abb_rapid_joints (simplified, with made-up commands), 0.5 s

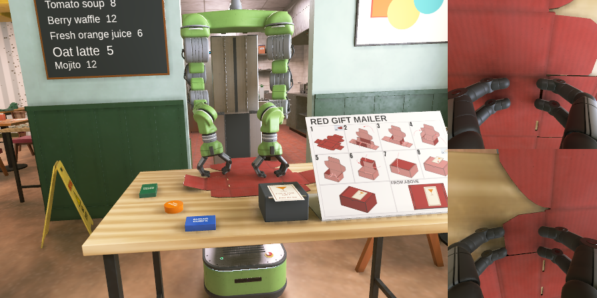R joints -5 -52 81 59 43 -108 -50, 349 -139 2, -4 13 -99, 1 99 13, 49, tips 18 -34 131, 18 32 130, -18 32 130, -18 -33 130. L joints -21 -22 47 73 41 -121 -28, 408 74 -1, 1 0 -100, 0 100 0, 38, tips 18 28 129, 18 -27 129, -18 -26 129, -18 28 129. Torso joints 728. Base. Camera 1500 -173 368, -97 6 -22, 7 100 -4
T_ROB_R: MoveAbsJ [-5.2,-52.2,80.9,58.6,42.6,-108.4,-50.0], v10, fine, tool0;
T_ROB_R: g_MoveTo 49.2;
T_ROB_R: Set_thumb [18.5,-33.7,131.1];
T_ROB_R: Set_index [18.4,31.5,130.4];
T_ROB_R: Set_middle [-18.4,31.5,130.4];
T_ROB_R: Set_ring [-18.4,-33.2,130.0];
T_ROB_L: MoveAbsJ [-20.6,-21.7,47.2,72.7,41.0,-120.8,-28.1], v10, fine, tool0;
T_ROB_L: g_MoveTo 38.5;
T_ROB_L: Set_thumb [18.4,27.8,129.2];
T_ROB_L: Set_index [18.4,-26.7,128.7];
T_ROB_L: Set_middle [-18.4,-26.5,129.0];
T_ROB_L: Set_ring [-18.4,27.6,129.2];
Set_torso [728.0];
Set_base [0.0,0.0,0.0];

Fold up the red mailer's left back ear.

T_ROB_R: MoveAbsJ [-5.7,-53.5,83.3,59.1,44.2,-110.7,-48.1], v30, fine, tool0;
T_ROB_R: g_MoveTo 35.6;
T_ROB_R: Set_thumb [18.4,-30.0,129.9];
T_ROB_R: Set_index [18.4,31.6,130.9];
T_ROB_R: Set_middle [-18.4,31.6,130.9];
T_ROB_R: Set_ring [-18.4,-31.5,130.7];
T_ROB_L: MoveAbsJ [-20.5,-21.2,45.7,71.9,40.3,-119.0,-29.3], v20, fine, tool0;
T_ROB_L: g_MoveTo 41.3;
T_ROB_L: Set_thumb [18.4,27.8,132.2];
T_ROB_L: Set_index [18.4,-29.5,133.0];
T_ROB_L: Set_middle [-18.4,-29.3,132.1];
T_ROB_L: Set_ring [-18.4,27.7,132.1];
Set_torso [726.5];
Set_base [0.2,0.1,0.0];
